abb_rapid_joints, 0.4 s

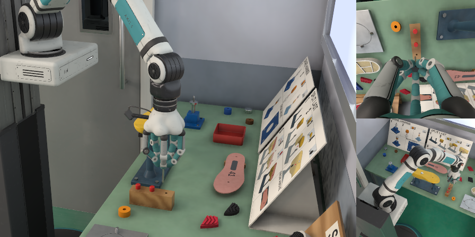R joints 31 44 90 0 46 -64, 572 -305 990, 0 0 -100, 84 54 0, 11, tips 0 -14 145, 12 -4 146, 7 10 145, -8 11 146, -14 -4 146. Torso joints 805. Base. Camera 834 -1281 1521, -21 90 -37, 97 24 3
MoveAbsJ [31.1,44.5,89.6,0.1,45.6,-63.8], vmax, fine, tool0;
g_MoveTo 10.7;
Set_thumb [0.0,-14.1,145.3];
Set_index [12.0,-3.6,146.2];
Set_middle [7.3,10.1,145.3];
Set_ring [-7.8,11.1,146.1];
Set_little [-13.6,-4.5,145.7];
Set_torso [805.0];
Set_base [0.0,0.0,0.0];

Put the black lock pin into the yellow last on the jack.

MoveAbsJ [31.2,44.4,89.7,0.2,45.6,-63.9], vmax, fine, tool0;
g_MoveTo 21.7;
Set_thumb [0.0,11.2,127.1];
Set_index [-23.9,7.4,115.2];
Set_middle [-12.7,-17.9,117.3];
Set_ring [13.2,-19.9,116.1];
Set_little [20.4,6.5,115.7];
Set_base [-50.2,-36.9,-0.1];
